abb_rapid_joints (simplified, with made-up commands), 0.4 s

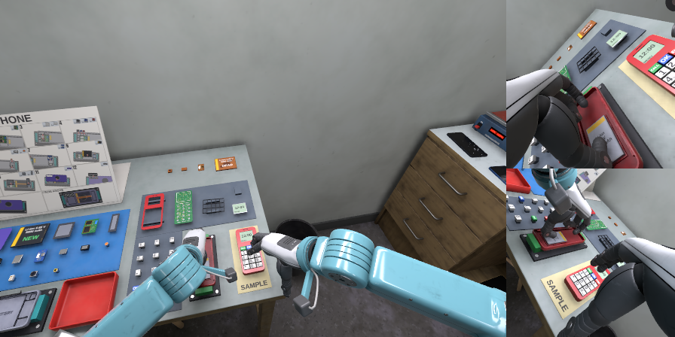R joints 51 25 -83 109 38 -51 33, 348 50 908, -11 14 -98, 57 82 6, 96, tips 15 -12 123, 21 106 124, 4 106 125. L joints -9 19 -25 122 -22 -80 58, 356 224 848, 4 2 -100, -89 -45 -5, 33, tips 14 -14 109, 15 -80 111, 6 -44 74. Torso joints 396. Base. Camera 118 22 1455, 68 19 -71, 27 -96 0
T_ROB_R: MoveAbsJ [51.1,25.1,-82.8,108.8,38.2,-51.1,33.1], v10, fine, tool0;
T_ROB_R: g_MoveTo 96.0;
T_ROB_R: Set_thumb [15.0,-12.0,123.1];
T_ROB_R: Set_index [21.2,105.6,124.2];
T_ROB_R: Set_middle [4.0,106.3,125.3];
T_ROB_L: MoveAbsJ [-8.6,19.0,-25.1,121.5,-22.0,-79.9,57.5], v10, fine, tool0;
T_ROB_L: g_MoveTo 33.3;
T_ROB_L: Set_thumb [14.5,-13.7,109.3];
T_ROB_L: Set_index [15.1,-80.5,111.2];
T_ROB_L: Set_middle [6.2,-43.7,74.0];
Set_torso [396.3];
Set_base [0.0,0.0,0.0];

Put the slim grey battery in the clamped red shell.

T_ROB_L: MoveAbsJ [-8.1,19.7,-25.6,122.7,-21.6,-81.5,57.8], v20, fine, tool0;
T_ROB_L: g_MoveTo 34.6;
T_ROB_L: Set_thumb [15.4,-12.5,110.5];
T_ROB_L: Set_index [15.4,-80.1,111.3];
T_ROB_L: Set_middle [6.2,-43.7,73.3];
Set_base [0.1,0.1,0.0];
